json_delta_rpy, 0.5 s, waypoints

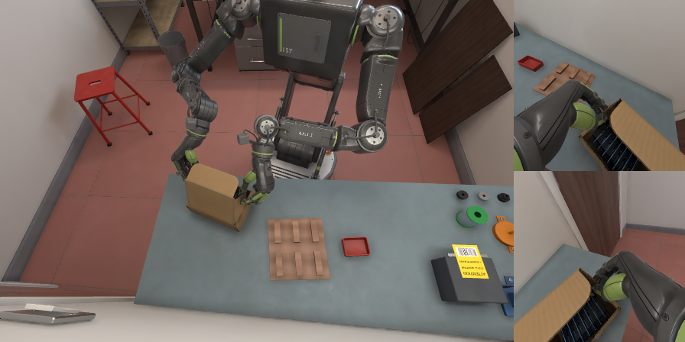R 601 -187 135, 56 46 -69, 51 -85 -15, 1, tips 15 40 124, 21 56 126, 4 55 126, -12 48 122, -28 50 110. L 601 -3 137, 56 -48 -68, -51 -84 16, 1, tips 16 -37 124, 25 -54 126, 7 -53 125, -10 -40 58, -21 -40 53. Base. Camera 806 186 813, -40 -25 -88, -39 92 -8

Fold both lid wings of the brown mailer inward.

{"right": {"position": {"x": -10.5, "y": 11.9, "z": -15.0}, "rotation": {"roll": 3.2, "pitch": -6.8, "yaw": -2.8}, "grip": 0.00, "thumb": {"thumb_x": 0.9, "thumb_y": 10.8, "thumb_z": -3.6}, "index": {"index_x": -0.4, "index_y": -8.3, "index_z": -2.8}, "middle": {"middle_x": -0.2, "middle_y": -5.0, "middle_z": -2.7}, "ring": {"ring_x": 0.0, "ring_y": -0.1, "ring_z": 0.0}, "little": {"little_x": 0.1, "little_y": 0.0, "little_z": 0.0}}, "left": {"position": {"x": -11.9, "y": -10.5, "z": -15.0}, "rotation": {"roll": -2.9, "pitch": -6.9, "yaw": 3.3}, "grip": 0.00, "thumb": {"thumb_x": 0.5, "thumb_y": -11.1, "thumb_z": -4.5}, "index": {"index_x": -2.2, "index_y": 8.0, "index_z": -3.3}, "middle": {"middle_x": -0.4, "middle_y": 3.9, "middle_z": -1.9}, "ring": {"ring_x": -1.0, "ring_y": -1.7, "ring_z": -2.0}, "little": {"little_x": 0.1, "little_y": -0.8, "little_z": -1.4}}, "base": {"forward": -0.4, "left": -0.5, "turn_left": 0.0}}
